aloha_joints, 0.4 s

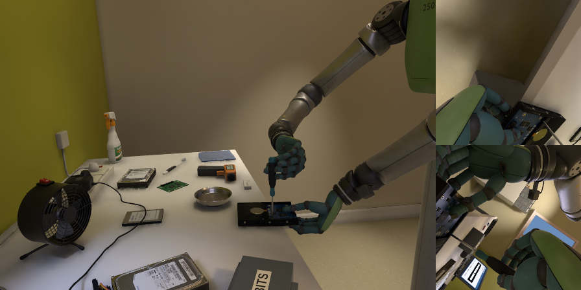R joints 36 36 -64 87 -36 22 -8, 574 -10 136, 85 50 -14, -52 85 -7, 13, tips 14 31 126, 21 59 125, 4 58 124, -12 66 122, -27 70 109. L joints 63 15 -126 87 -9 -52 -80, 527 -25 4, 84 -54 -6, -4 -18 98, 10, tips 16 -30 126, 22 -57 124, 5 -54 121, -12 -53 120, -28 -62 109. Camera 878 607 373, -25 -94 -24, -96 27 -4
[1.094, 0.257, -2.194, 1.526, -0.149, -0.901, -1.397, 0.10, 0.016, -0.030, 0.126, 0.022, -0.057, 0.124, 0.005, -0.054, 0.121, -0.012, -0.053, 0.120, -0.028, -0.062, 0.109, 0.624, 0.621, -1.121, 1.517, -0.621, 0.387, -0.147, 0.13, 0.014, 0.031, 0.126, 0.021, 0.059, 0.125, 0.004, 0.058, 0.124, -0.012, 0.066, 0.122, -0.027, 0.070, 0.109]

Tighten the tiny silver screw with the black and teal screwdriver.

[1.092, 0.255, -2.196, 1.522, -0.148, -0.900, -1.397, 0.00, 0.015, -0.052, 0.120, 0.021, -0.048, 0.121, 0.005, -0.049, 0.119, -0.012, -0.053, 0.120, -0.027, -0.063, 0.109, 0.765, 0.551, -1.152, 1.226, -0.600, 0.913, -0.196, 0.00, 0.017, 0.059, 0.115, 0.020, 0.046, 0.120, 0.005, 0.047, 0.118, -0.012, 0.065, 0.122, -0.027, 0.070, 0.109]
